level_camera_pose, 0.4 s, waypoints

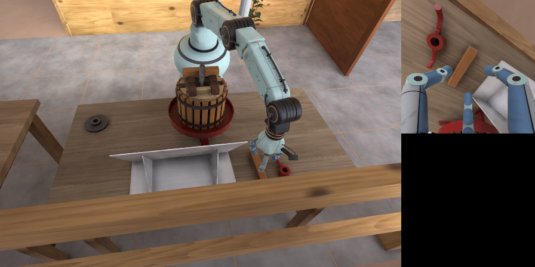R 248 695 463, 0 100 0, -99 0 -15, 67, tips 0 -42 147, 36 21 146, -36 21 146. Base. Camera 809, 1 76 65, 100 -2 0
R562674366500600500401500485067t500500500i500500500m500500500 B500500500

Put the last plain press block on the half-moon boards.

R562685366500600500401500485068
